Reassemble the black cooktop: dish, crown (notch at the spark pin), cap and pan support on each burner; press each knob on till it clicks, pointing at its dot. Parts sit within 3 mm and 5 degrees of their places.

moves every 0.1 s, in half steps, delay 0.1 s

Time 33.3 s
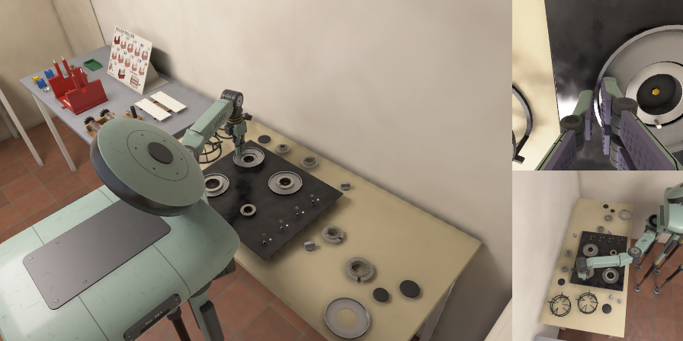C542 R458767588500600500568500427006e421714506

R500510500
R500510500
R500510500
R500508500
R500510500
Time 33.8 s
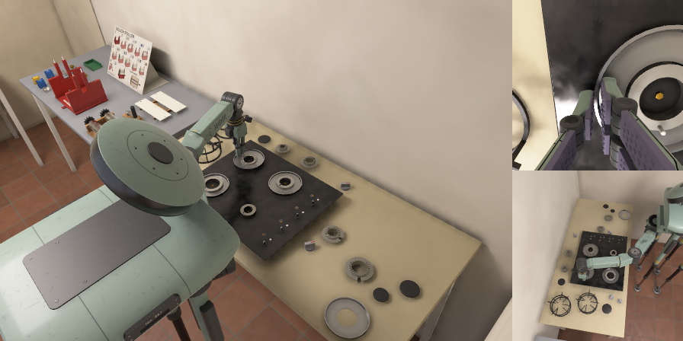C542 R458770588500600500568500427006e421715506

R500510500
hold
hold
R500502500500500500514
R500500500
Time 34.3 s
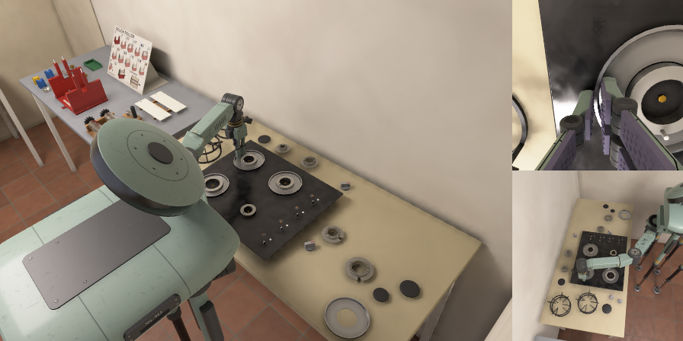C542 R458771588500600500568500427007e420716506

hold
R502496499
R502486499
R503476496
R507462483
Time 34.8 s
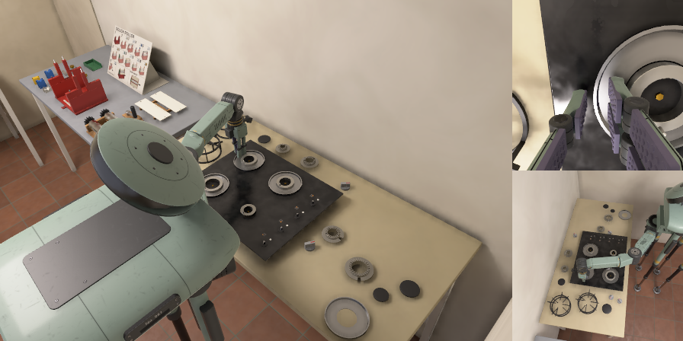C542 R458768588500600500568500427020e421714506

R514454466
R523464440
R534486419
R542498403
R543500401
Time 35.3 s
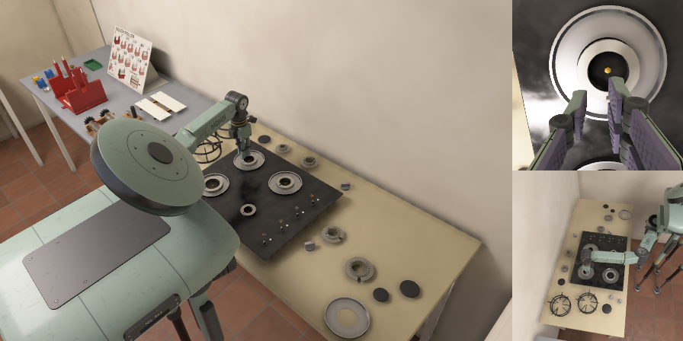C542 R466762570500600501568501427020e410707499

R544500398
R546500394
R546500394
R545500397e479508491
R545500397e485514497
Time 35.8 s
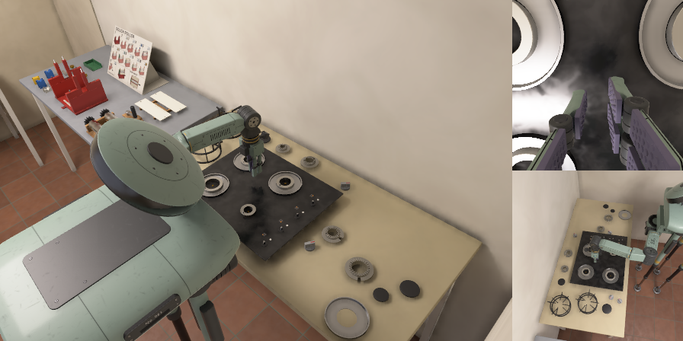C542 R478761542500600501568501426020e401703493

R544502398
R544500398
R545500397e506490499
R546500399e512516514
R546500399e519518519
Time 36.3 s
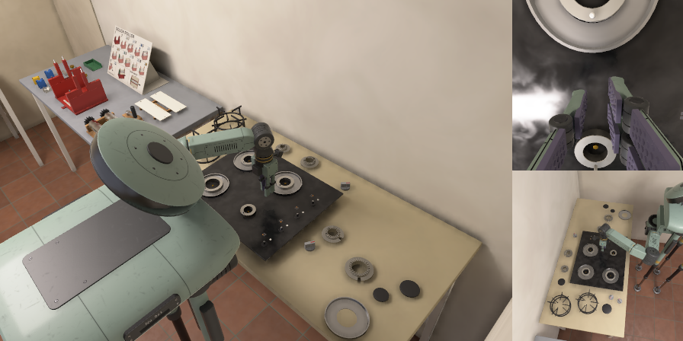C542 R489761514500600501568501427020e401703493

R545500397
R545500397e535488515
R547500396e545510530
R547500396e556512534
R547500396
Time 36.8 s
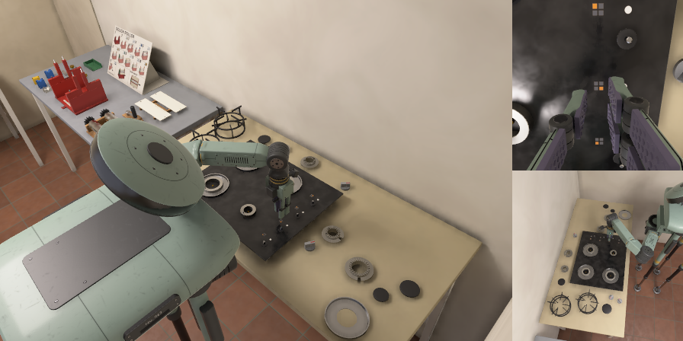C542 R501761485500600501568500427020e412703499

R545500397e575494526
R544500398e587506531
R547500396e597498526
R546500399e611506523
R545500397e618506517
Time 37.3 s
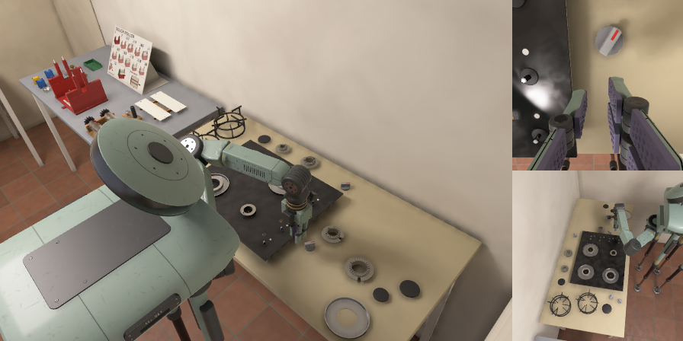C542 R513761457500600500568501427020e437702505

R547500396e629510509
R545500397e628498494
R545500397499500498500e629500484
R545500397e633506473
R545512402e625506463
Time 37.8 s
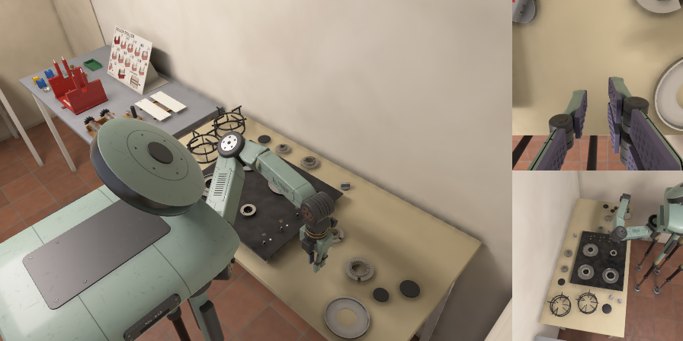C542 R525761429500600500568500427020e473702502

R539526412e613526465
R530540432e591536470
R521548458e557528479
R510538481
R503524494
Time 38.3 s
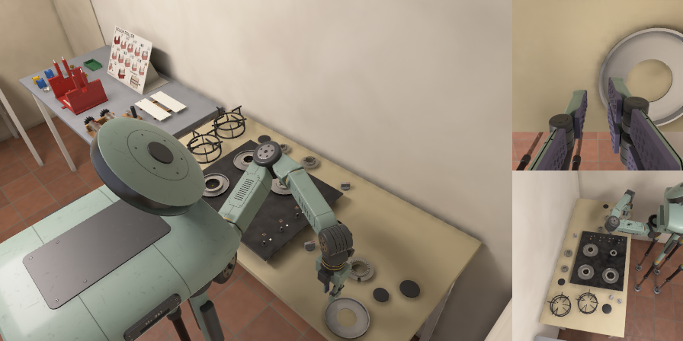C542 R532771413499600500568500427020e494708495

hold
hold
hold
R500504500
R500510500
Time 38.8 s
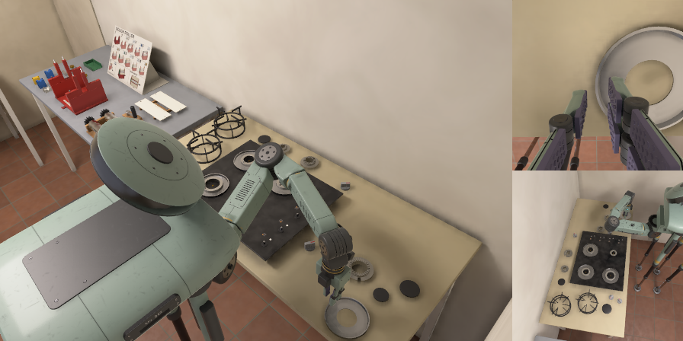C542 R532772413500600500568500427020e494708495

R502520499
R502530499
R499536498
R499534498
R500524500
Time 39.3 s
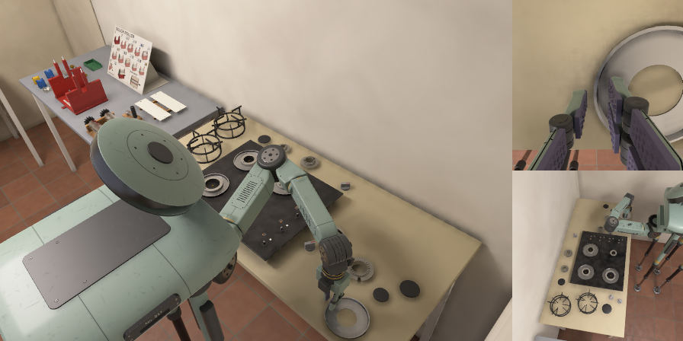C542 R532781412500600500568500427020e496711495

R501512502
hold
R500502500
hold
R500500500
